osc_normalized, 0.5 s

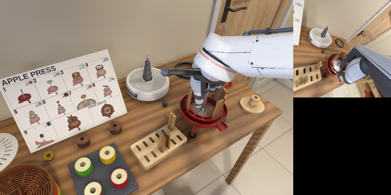R 553 127 236, 0 -9 -100, 94 -33 3, 5, tips 22 47 176, 23 85 178, 9 62 105, -14 57 94, -30 56 84. Base. Camera 95 372 711, 72 -11 -69, -15 -99 0

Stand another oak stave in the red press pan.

[-0.183, 0.569, -0.239, -0.070, 0.081, -0.770, 0.93, 0.000, 0.000, 0.000, 0.000, 0.000, 0.000, 0.000, 0.000, 0.000, 0.000, 0.000, 0.000, 0.000, 0.000, 0.000, 0.000, 0.000, 0.000]
